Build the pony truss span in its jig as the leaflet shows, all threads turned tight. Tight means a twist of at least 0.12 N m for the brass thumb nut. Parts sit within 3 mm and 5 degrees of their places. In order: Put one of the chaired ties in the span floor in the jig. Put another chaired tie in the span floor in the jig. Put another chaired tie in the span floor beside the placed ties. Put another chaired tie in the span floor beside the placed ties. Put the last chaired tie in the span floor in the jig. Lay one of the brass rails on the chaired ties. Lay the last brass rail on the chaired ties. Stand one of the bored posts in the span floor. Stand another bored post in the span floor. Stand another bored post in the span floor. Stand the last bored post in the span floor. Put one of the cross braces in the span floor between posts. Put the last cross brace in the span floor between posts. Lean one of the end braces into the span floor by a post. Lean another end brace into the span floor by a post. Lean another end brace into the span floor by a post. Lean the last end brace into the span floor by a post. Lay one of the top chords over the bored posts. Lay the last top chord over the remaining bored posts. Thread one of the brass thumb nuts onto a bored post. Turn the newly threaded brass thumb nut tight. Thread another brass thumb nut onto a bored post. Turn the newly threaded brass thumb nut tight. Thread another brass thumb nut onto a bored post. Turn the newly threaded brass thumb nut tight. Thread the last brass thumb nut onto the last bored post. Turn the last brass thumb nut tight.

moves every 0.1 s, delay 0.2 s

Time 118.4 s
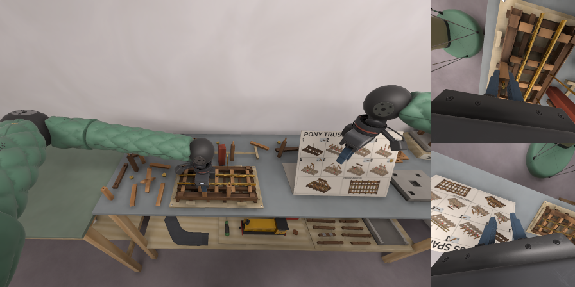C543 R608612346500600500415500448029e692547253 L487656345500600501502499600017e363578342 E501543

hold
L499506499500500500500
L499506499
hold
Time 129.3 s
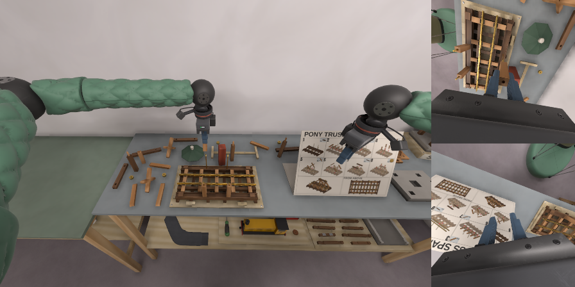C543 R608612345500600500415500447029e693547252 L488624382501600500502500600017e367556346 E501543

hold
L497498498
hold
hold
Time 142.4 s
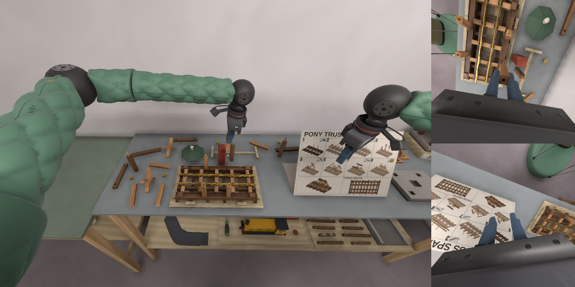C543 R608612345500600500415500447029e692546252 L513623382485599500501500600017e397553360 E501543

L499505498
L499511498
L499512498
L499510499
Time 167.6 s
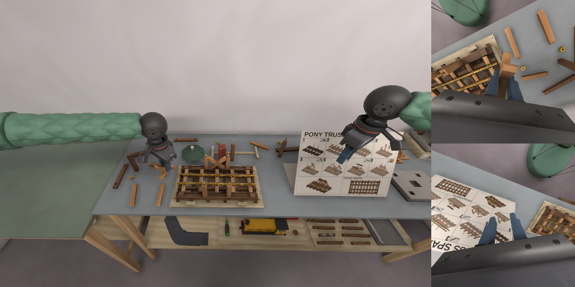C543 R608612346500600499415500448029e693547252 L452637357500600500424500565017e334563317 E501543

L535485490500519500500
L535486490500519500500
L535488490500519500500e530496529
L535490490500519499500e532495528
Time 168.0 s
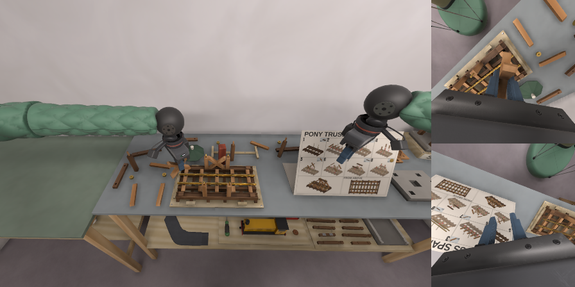C543 R608612346500600500415500448029e693547252 L468631353500600500446500584017e345561329 E501543

L536491490500519499500e535497528
L536493489500519500500e536499528
L536496490500519500500e538499527
L535502490500519499500
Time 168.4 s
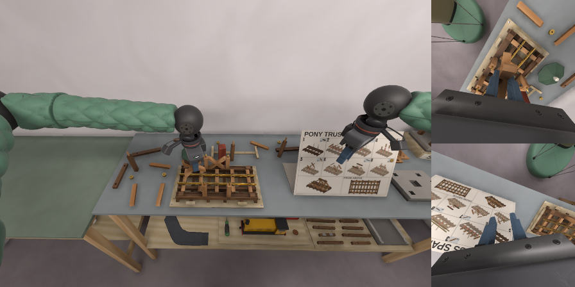C543 R608612346500600500415500448029e693547252 L483628349500600500471500596017e358559341 E501543

L532509491500518499500
L529517490500516499500
L519520493500511500500
L508520497
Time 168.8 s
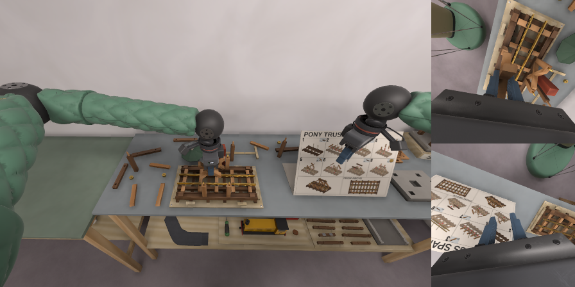C543 R608612345500600500415500448029e692547252 L497632345500600500497501600017e372562349 E501543

L501516499
L499511499501500499500
L499506498
L499502498
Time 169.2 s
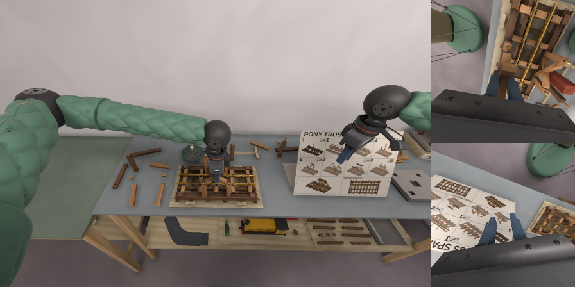C543 R608612345500600500415500448029e692546252 L500640345500600500501500600017e375567351 E501543

L499501499
hold
hold
hold
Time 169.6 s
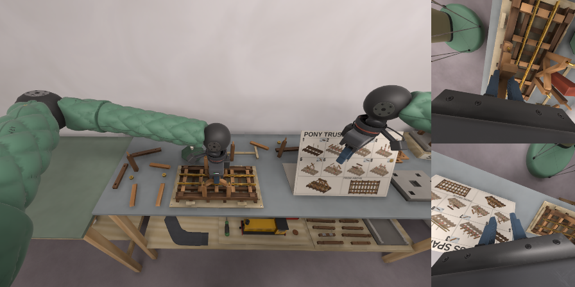C543 R608612345500600500415500448029e692547252 L500641345501600500501500600017e375567351 E501543

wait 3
L498498498
hold
hold
L499499499
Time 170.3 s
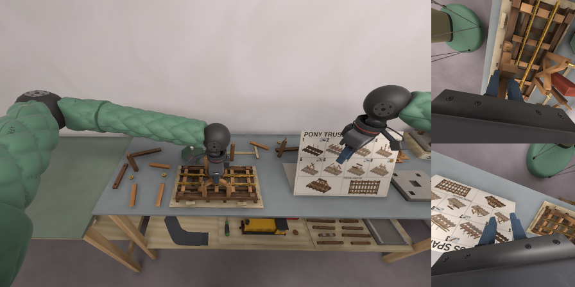C543 R608612345500600500415500448029e692547252 L499641345501600500501500600017e374567350 E501543

hold
L500499499500500502500
L500499499500500506500
L501500499500501507500
L500504499
L500505499500500501500e505500503
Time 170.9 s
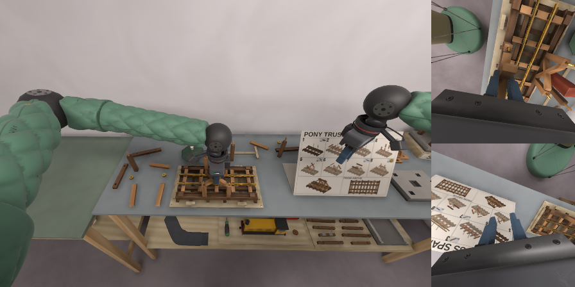C543 R608612345500600500415500447029e692547252 L500641345495600500501500600017e379566353 E501543

L501502498
L501500498500500498500
L499502499500500494500
L497504499500500493500
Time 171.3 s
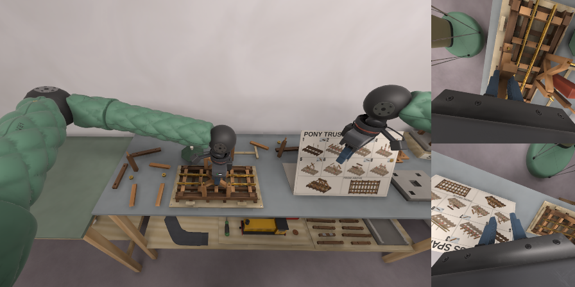C543 R608612345500600500415500448029e692546252 L500642344493600500502500600017e380566353 E501543

L497503499
L498501499
L499500499
hold
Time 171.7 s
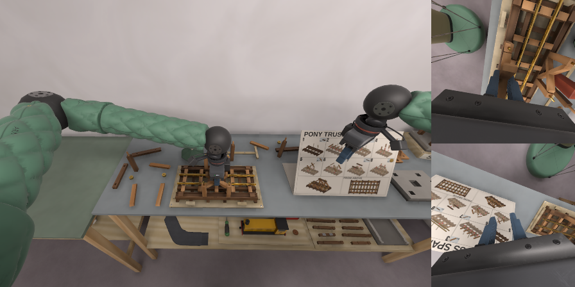C543 R608612345500600500415500447029e692546252 L500644345500600500502500600017e376568351 E501543

hold
hold
L498509499
L498519499
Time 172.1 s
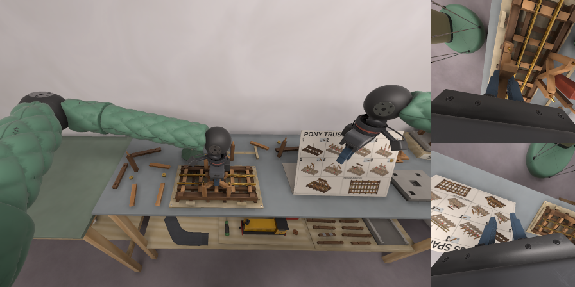C543 R608612345500600500415500448029e692547252 L500644345500600500502500600017e375568351 E501543

L499527499
L499528499
L499526499
L499520498
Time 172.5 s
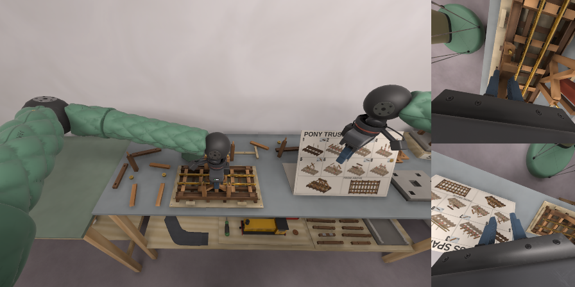C543 R608612345500600500415500448029e692546252 L500653345500600500502500600017e376575350 E501543

L499513498
L499507497
L499503498
L499501500
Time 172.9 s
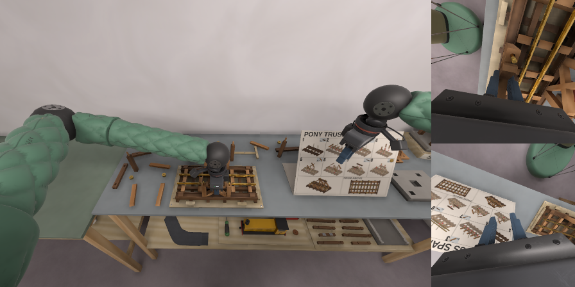C543 R608612345500600500415500448029e692547252 L500661344500600500502500600017e377579350 E501543

L499501502
L499501502e503499502
L499503501e503500502
L499505499e503501502
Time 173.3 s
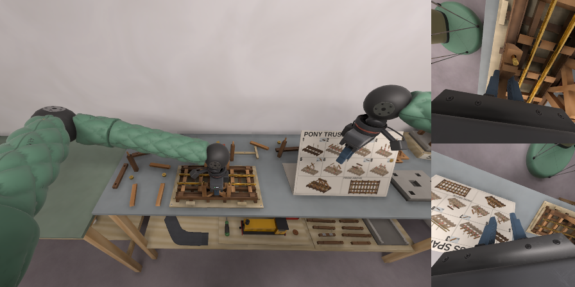C543 R608612346500600500415500448029e692547253 L500662345500600499502501600017e377579350 E501543

L499503498e502502501
hold
hold
hold
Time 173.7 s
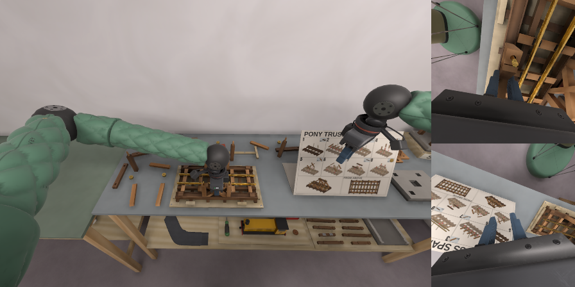C543 R608612346500600500415500448029e692546252 L500663345500600500502500600017e377579350 E501543

L499500498500500500513
hold
hold
hold
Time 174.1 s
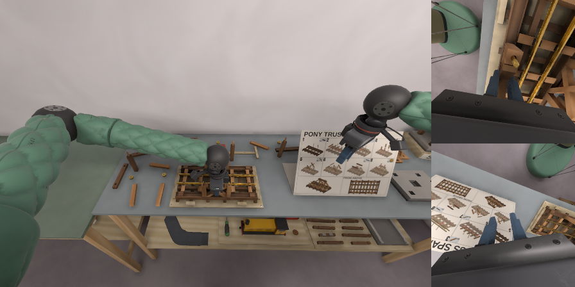C543 R608612345500600500415500448029e692546252 L500663345500600500501500600025e377579350 E501543

L499497499
L499491499
L499483499
L499470499
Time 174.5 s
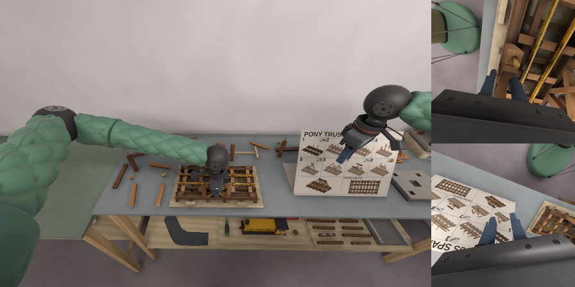C543 R608612345500600500415500448029e692546252 L500662345500600500502500600030e377579350 E501543

L497459500500500500506
L489453505500500501500
L479455511500501503500e485470496
L468464519500502504500e479470491
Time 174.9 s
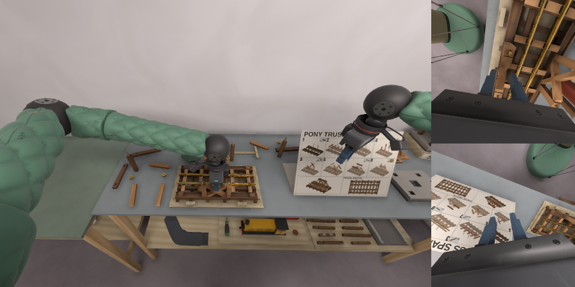C543 R608612345500600500415500448029e692547252 L498647345499600500502500600036e374570350 E501543

L459476524500502506500
L454487527500502507500
L453495528500503507500
L451500529500503507500
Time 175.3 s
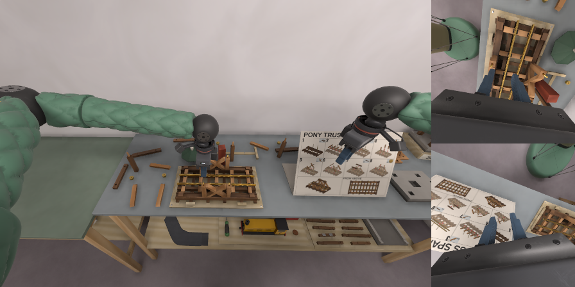C543 R608613345500600500415500448029e692547252 L483637355492600500504500600036e363560344 E501543

L453504528501503507500e480493486
L452508529501503508500e484494488
L454510528501503507500e486496489
L455513527501503507500
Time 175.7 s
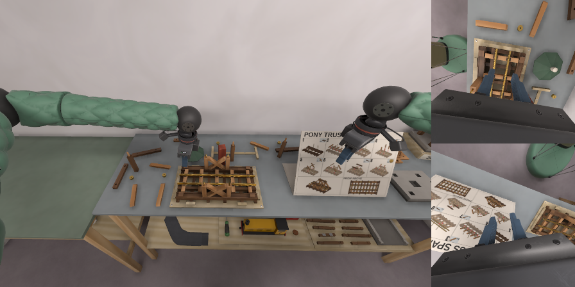C543 R608612345500600500415500448029e693547252 L463638368482598501509500600036e353556337 E501543

L453516528501503507500
L454518528502503507500
L455520526502502507500e492504493
L457524525501502506500e496506496
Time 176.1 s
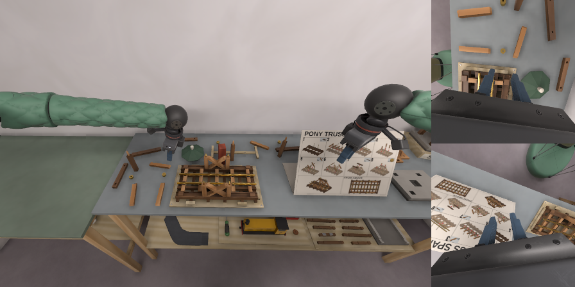C543 R608611345500600500415500448029e693547252 L444644380472596503513500599036e347556331 E501543

L459528524501502506500e498507498
L466533520501502505500
L475532516502502504500
L486527508
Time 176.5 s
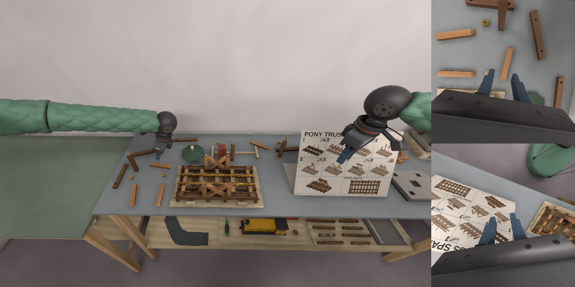C543 R608612345500600500415500448029e693547252 L428657390465593505516501599036e344560329 E501543

L495518502
L499509499
L499504498
hold
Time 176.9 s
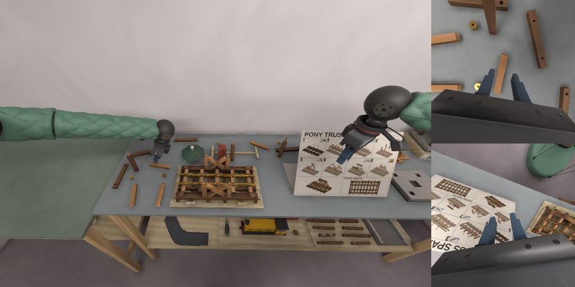C543 R608612345500600500415500448029e693547251 L424666392463593506517500599036e345564329 E501543

hold
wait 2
L500499499
hold
L500499499
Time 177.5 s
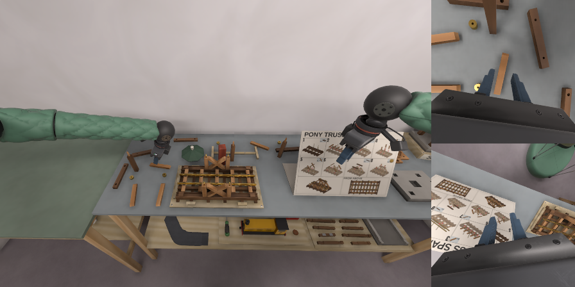C543 R608612345500600500415500448029e693547252 L424666393463593506517500599036e345564329 E501543

hold
hold
hold
L499505499
L500513499500501500500
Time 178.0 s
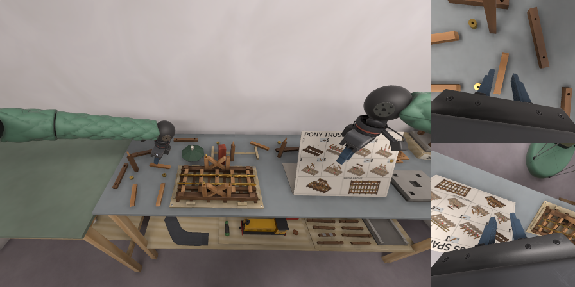C543 R608612345500600500415500448029e693547252 L424666393463593507517500599036e345564329 E501543

L500521499e511510509
L499525499
L499521499
L499513498500500500500
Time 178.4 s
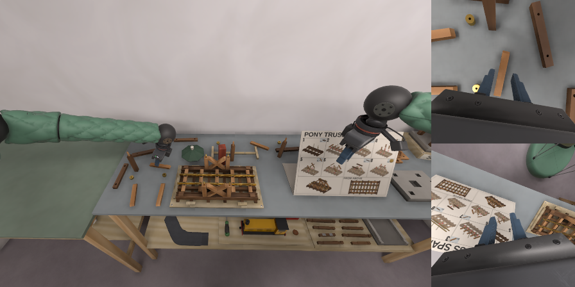C543 R608612345500600500415500448029e693547252 L424673393463593507518500598036e347567331 E501543

hold
L499500499
L499499500500500500464
hold
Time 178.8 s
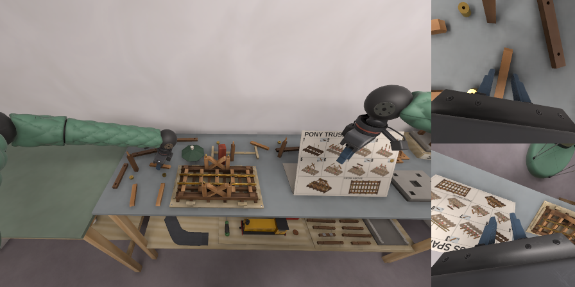C543 R608612345500600500415500448029e693547251 L424678392462592507518500598036e348569331 E501543

hold
L499499499
hold
hold
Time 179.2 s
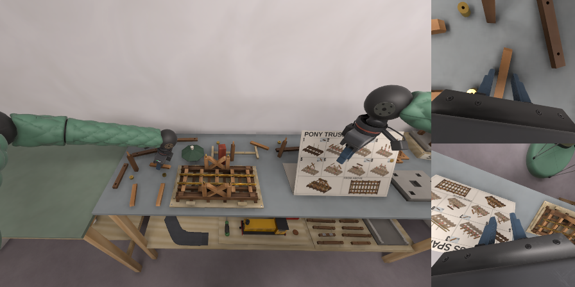C543 R608612345500600500415500448029e693547252 L424678393462592506518500598036e348569331 E501543

hold
hold
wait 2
L500493499
L501485499500500499500
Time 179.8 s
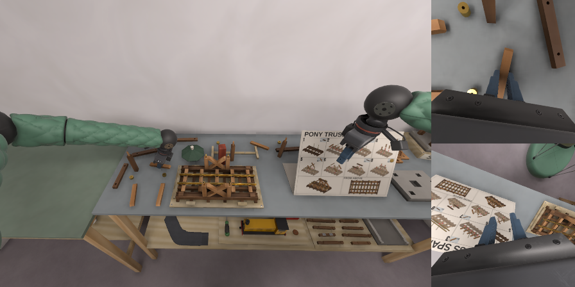C543 R608612345500600500415500448029e693547252 L424678393462592506518500598017e348569331 E501543

L506472498500499497500
L513462495499498493500e496485498
L523457493498498488500
L533456492497497484500
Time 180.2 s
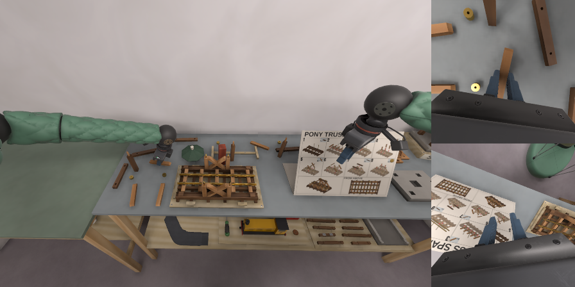C543 R608612345500600500415500448029e693547251 L427668392467594506516500599017e346565329 E501543

L537462490497496482500
L538466491497496481500
L538471492498496480500e498500498
L540474491498496480500
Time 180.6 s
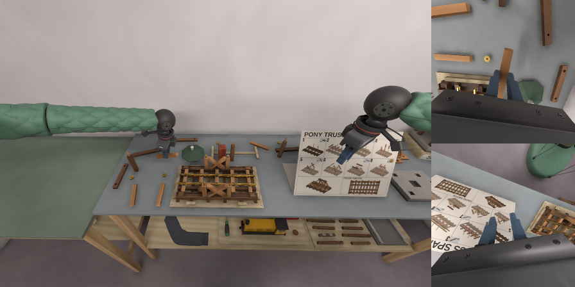C543 R608612345500600500415500448029e693547252 L442652389490600501512500599017e342562327 E501543

L540478491498496480500
L539482491498497480500
L540488491499497480500
L538496492499496480500e502518500
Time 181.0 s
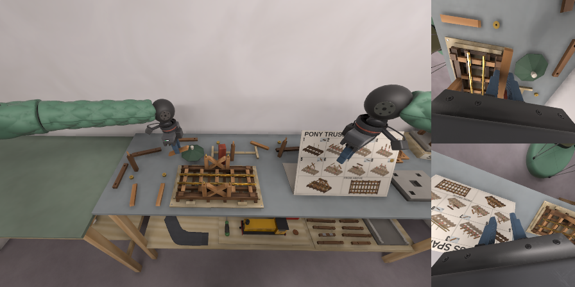C543 R608612345500600500415500448029e693547252 L459642385519598498506500600017e341563325 E501543

L532511492499496483500e504521501
L524523494500497487500
L513528496500499492500
L504526498
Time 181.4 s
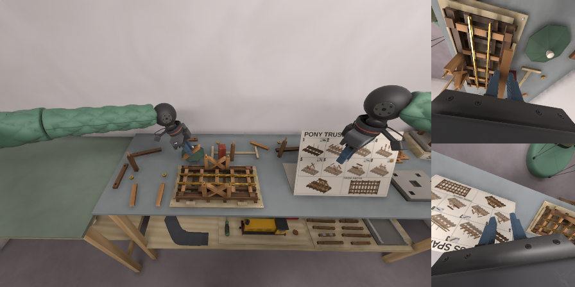C543 R608612346500600500415500448029e693547252 L473646383541591499502501600017e341572324 E501543

L499518499
L499512499
L499506499
L499503498
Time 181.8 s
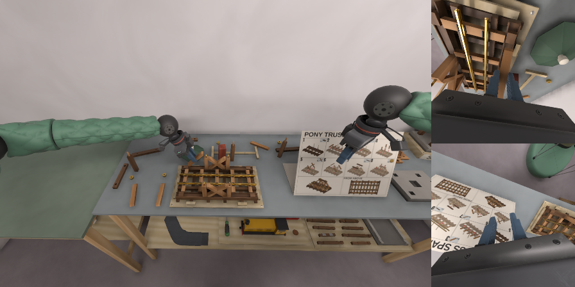C543 R608612345500600500415500448029e693547252 L475655383544590499502501600017e342577324 E501543

L499501499
hold
hold
hold
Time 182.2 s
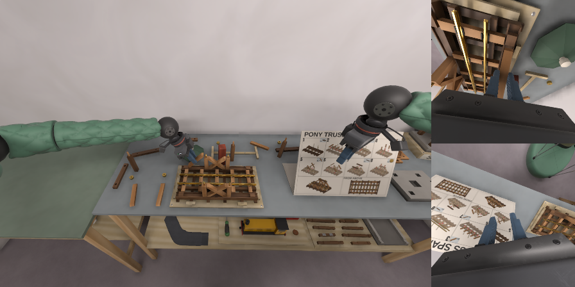C543 R608612345500600500415500448029e693547252 L475656383544590499502501600017e342577324 E501543

L499501499
L499503500
L499506500
L499507500
L499505499
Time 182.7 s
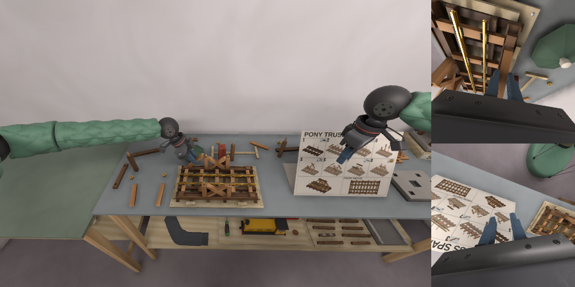C543 R608612345500600500415500448029e693547252 L475657383544590499502501600017e343578324 E501543

L499501497
L499500496e502499503
L499501496
L499502498
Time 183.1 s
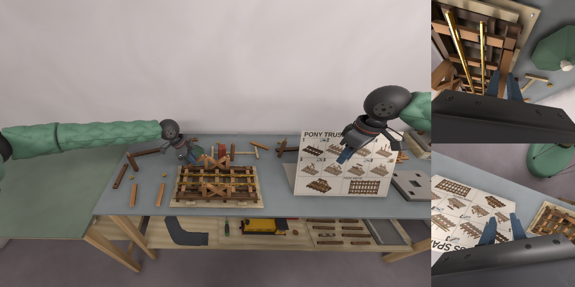C543 R608612345500600500415500448029e693547252 L475659383543590499502500600017e343578325 E501543

L499504499500500501500
L498506499500499503500
L497506500500499504500
hold
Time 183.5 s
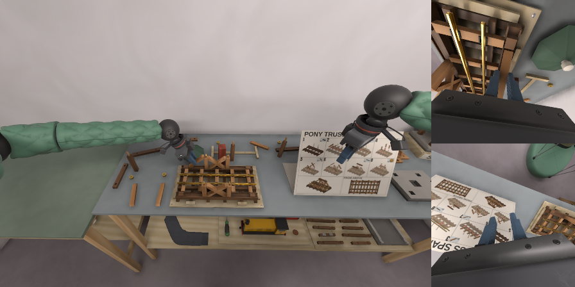C543 R608612346500600500415500448029e693547252 L475659383542591500502499600017e343578326 E501543

hold
L497501499499500499500
L498497499499500497500
L498497498500500497500
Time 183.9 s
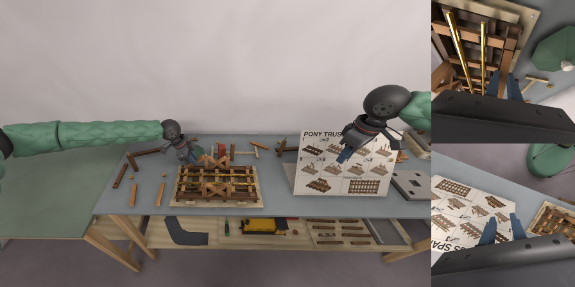C543 R608612346500600500415500448029e692546253 L475659383541591500502500600017e343578326 E501543

L499498497
L500499498
L500500499
L499500501
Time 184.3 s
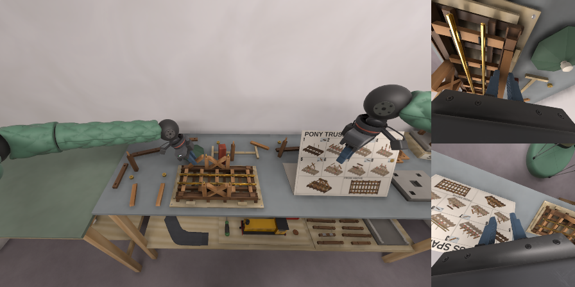C543 R608612345500600499415500448029e693547252 L475659382544590500502500600017e343578324 E501543

L499500502
L499501501500500500500
L499502499501500501500
L498503499501500502500
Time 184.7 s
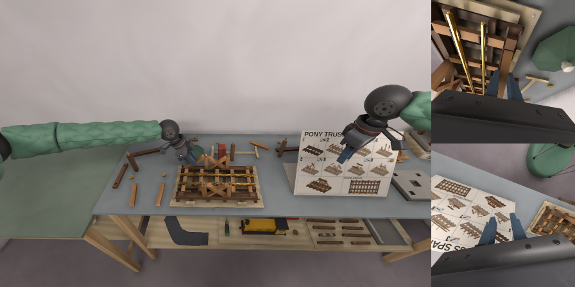C543 R608612346500600500415500448029e693547252 L475659383543590499501501600017e343578325 E501543

L498502499501500504500
hold
L499500499
hold
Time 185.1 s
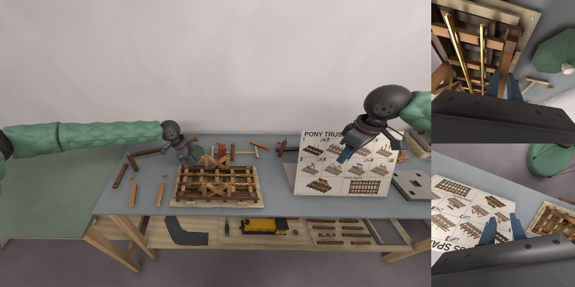C543 R608612346500600499415500448029e693547252 L475661383540592499501500600017e344578326 E501543

hold
L498499499500500500513
hold
L499498499
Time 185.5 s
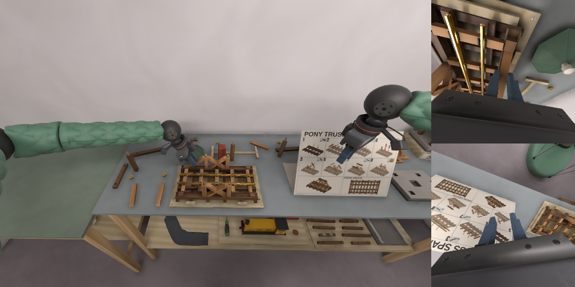C543 R608612346500600500415500448029e693547252 L474661383540592499501500600018e344578326 E501543

L500498499
L500497499
L499492499
L498483498
